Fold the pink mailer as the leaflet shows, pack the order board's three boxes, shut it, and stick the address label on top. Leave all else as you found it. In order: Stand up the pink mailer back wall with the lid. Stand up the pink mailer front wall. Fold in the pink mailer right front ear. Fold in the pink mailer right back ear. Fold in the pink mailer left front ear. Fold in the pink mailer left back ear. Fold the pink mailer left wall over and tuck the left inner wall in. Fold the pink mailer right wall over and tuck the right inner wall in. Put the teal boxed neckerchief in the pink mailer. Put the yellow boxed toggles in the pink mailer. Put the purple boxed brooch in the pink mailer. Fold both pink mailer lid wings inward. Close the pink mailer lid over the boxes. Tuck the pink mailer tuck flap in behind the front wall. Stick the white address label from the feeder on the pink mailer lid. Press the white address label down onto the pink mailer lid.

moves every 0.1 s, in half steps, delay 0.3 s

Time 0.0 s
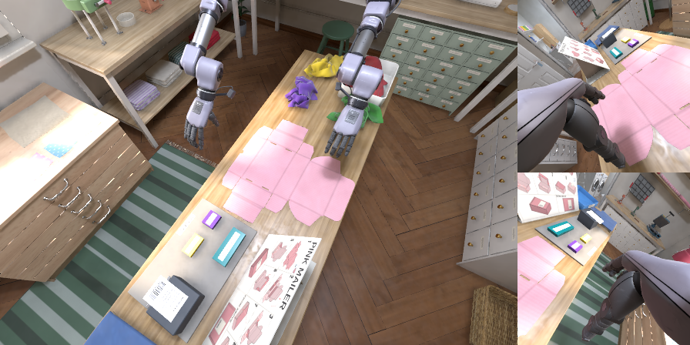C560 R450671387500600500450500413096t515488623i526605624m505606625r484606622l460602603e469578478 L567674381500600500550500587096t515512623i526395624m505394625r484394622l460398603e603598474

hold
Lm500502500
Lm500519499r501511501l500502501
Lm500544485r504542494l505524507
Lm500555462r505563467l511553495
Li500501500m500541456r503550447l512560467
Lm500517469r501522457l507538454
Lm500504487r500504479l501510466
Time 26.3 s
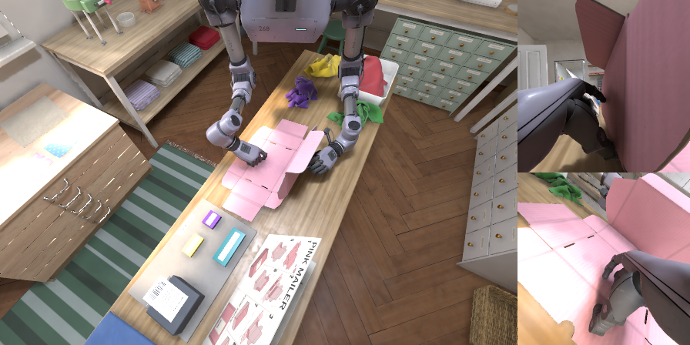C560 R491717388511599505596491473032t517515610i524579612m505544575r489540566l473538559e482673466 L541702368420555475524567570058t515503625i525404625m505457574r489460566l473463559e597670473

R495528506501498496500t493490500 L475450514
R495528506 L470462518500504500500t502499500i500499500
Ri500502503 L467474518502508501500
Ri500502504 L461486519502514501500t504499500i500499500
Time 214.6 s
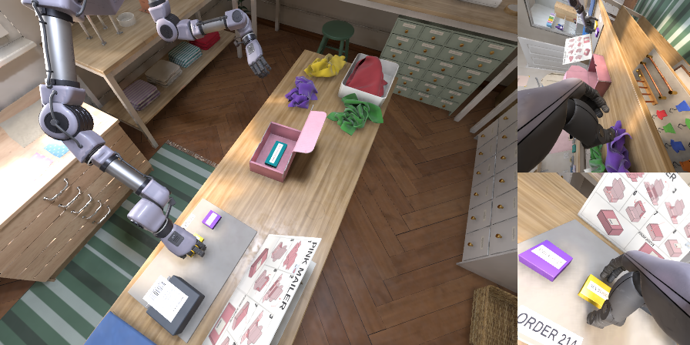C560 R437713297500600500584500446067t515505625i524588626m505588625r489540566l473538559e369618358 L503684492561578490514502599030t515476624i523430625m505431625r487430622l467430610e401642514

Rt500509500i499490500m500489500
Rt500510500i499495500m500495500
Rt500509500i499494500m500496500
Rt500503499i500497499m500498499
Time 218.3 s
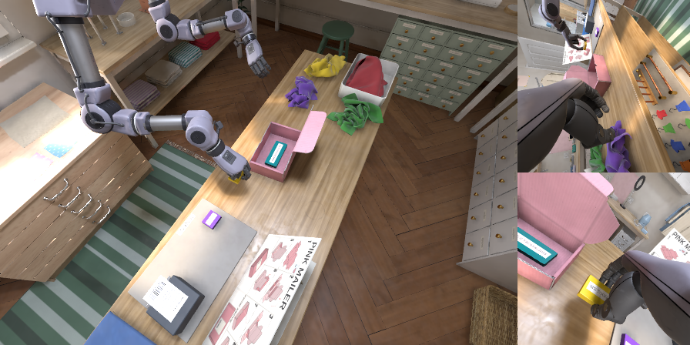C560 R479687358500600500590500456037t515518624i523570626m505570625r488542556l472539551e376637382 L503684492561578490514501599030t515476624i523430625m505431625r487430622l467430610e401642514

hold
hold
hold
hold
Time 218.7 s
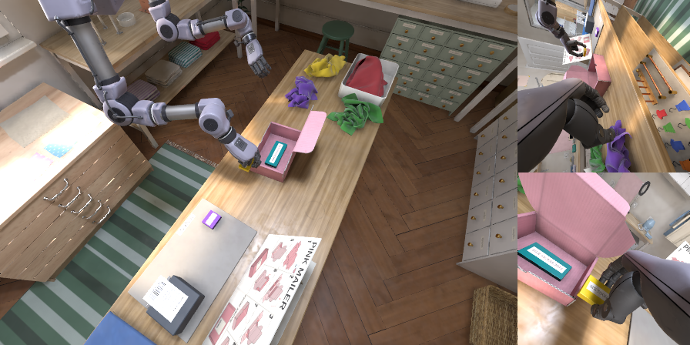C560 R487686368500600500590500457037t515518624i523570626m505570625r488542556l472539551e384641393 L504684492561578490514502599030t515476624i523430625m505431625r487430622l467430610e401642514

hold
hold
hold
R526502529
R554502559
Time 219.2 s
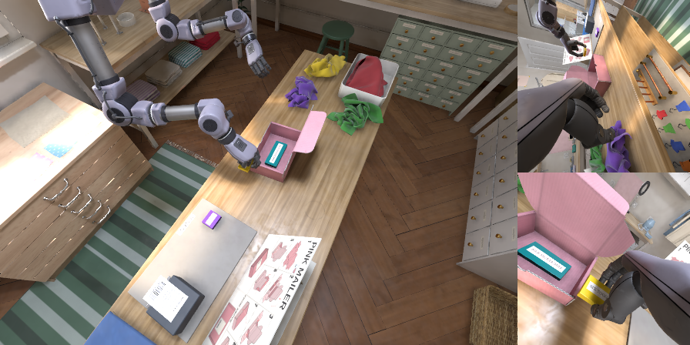C560 R486686367500600500590500457037t515518624i523570626m505570625r488542556l472539551e384641392 L503684492561578490514502599030t515476624i523430625m505431625r487430622l467430610e401642514

R568502577
R566502576
R561502572
R563502573
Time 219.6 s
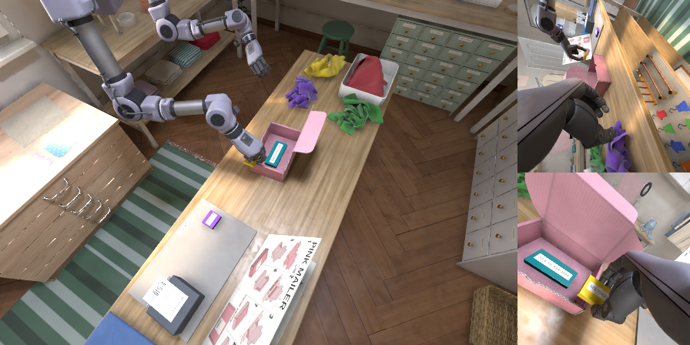C560 R494687375501600500590500457037t515518624i523570626m505570625r488542556l472539551e390643399 L503684492561578490514501599030t515476624i523430625m505431625r487430622l467430610e401642514

R565502574
R564506572
R554530555
R544554535
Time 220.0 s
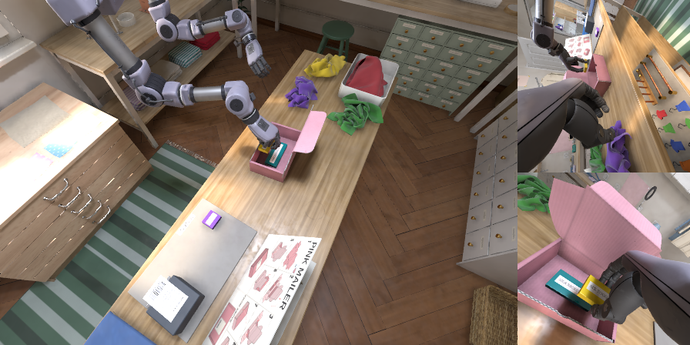C560 R508688391500600500590500457037t515518624i523570626m505570625r488542556l472539551e404642415 L503684492561578490514501599030t515476624i523430625m505431625r487430622l467430610e401642514

R524564518
R506560505
R498560499
R500556497t501514498m500492497r500501500l500501500
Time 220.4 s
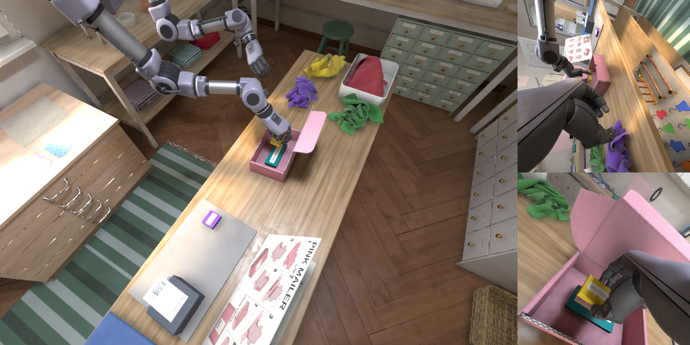C560 R519697402500600500591500457037t515518624i523570626m505570625r488542556l472539551e417637424 L504684492561578490514501599030t515476624i523430625m505431625r487430622l467430610e401642514

R500542497
R498528499
hold
R500504500
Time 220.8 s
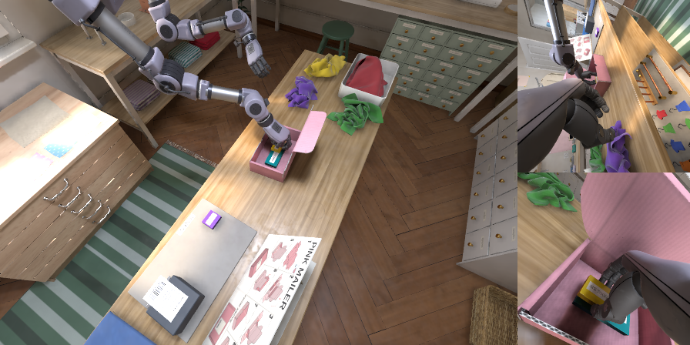C560 R519708402500600500591500457037t515518624i523570626m505569625r488543556l472540551e420636424 L503684492561578490514502599030t515476624i523430625m505431625r487430622l467430610e401642514

hold
hold
Rt501512498i500495499m500495498
Rt500504500i500498500m500498500
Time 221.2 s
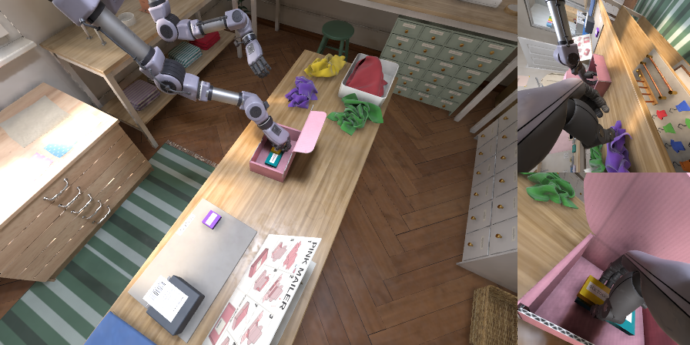C560 R519710402501600500590499457037t515518624i522570626m505569625r488543556l472540551e421635423 L503684492561578490514502599030t515476624i523430625m505431625r487430622l467430610e401642514

Rt500499500i500501500m500501500
hold
Ri500501500m500501500
Rt500499500i500501500m500501500
Rt500497500i500504500m500503500
Rt500494500i501510500m500508500r500499503l500499502
Ri501512500m500508500r500499505l500499504
R500500500t500499500i501510500m500506500r500499505l500499504
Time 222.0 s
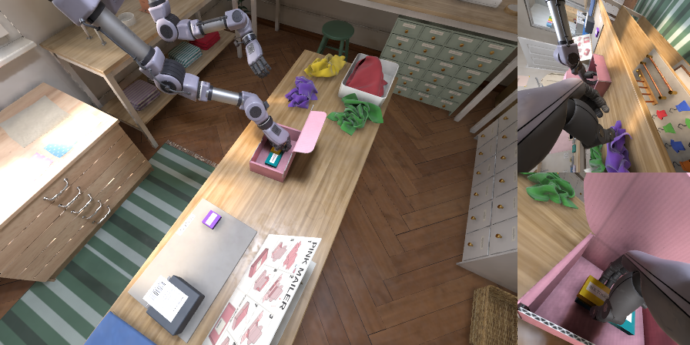C560 R519710402501600500590499457041t515515625i523571626m505571625r488543556l472540551e421636423 L503684492561578490514502599030t515476624i523430625m505431625r487430622l467430610e401642514

Rt500502500i500502500m500504500r500499505l500499505
Ri500498500m500501500r500499505l500499504
Rt500502500r500499504l500499504
hold
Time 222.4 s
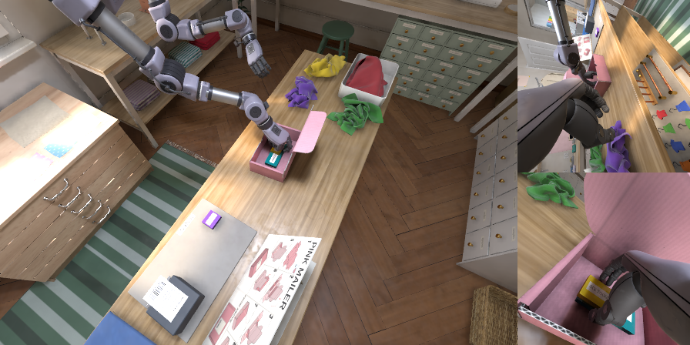C560 R519710402500600500590500457056t515511625i524583626m505580625r488542561l473539555e421636423 L503684492561578490514502599030t515476624i523430625m505431625r487430622l467430610e401642514

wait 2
R500496500
R500476500
R500452500
R500434500
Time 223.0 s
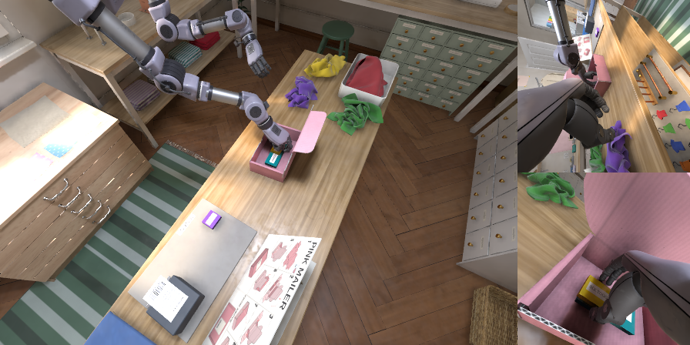C560 R519710402500600500590500457053t515513625i524581626m505580625r489540566l473538560e420636423 L503684492561578490514502599030t515476624i523430625m505431625r487430622l467430610e401642514

R500432500
R500452500
hold
hold
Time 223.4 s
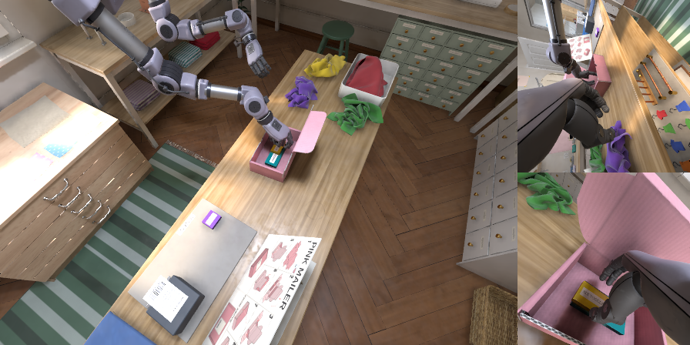C560 R519701402501600500590499457053t515513625i524581626m505580625r489540566l473538560e418637424 L503684492561578490514502599030t515476624i523430625m505431625r487430622l467430610e401642514

hold
R477476491t500498500i500502500m500502500
R449454475t500494500i500505500m500506500
R428466443t500491500i501508500m500509500
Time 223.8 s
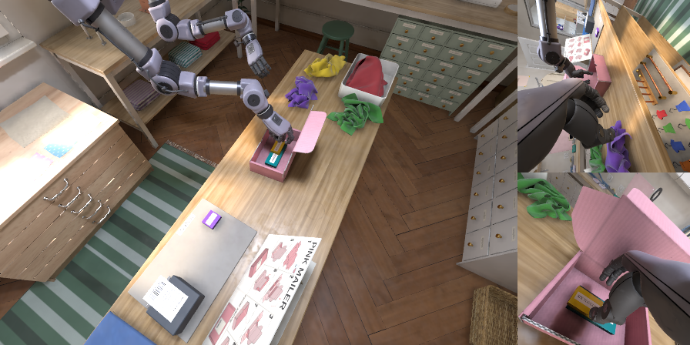C560 R519695402500600500590500457053t515513625i524581626m505580625r489540566l473538560e417638424 L503684492561578490514502599030t515476624i523430625m505431625r487430622l467430610e401642514

R424484415t500490500i501509500m500510500
R421492398
R421492398
R422494401
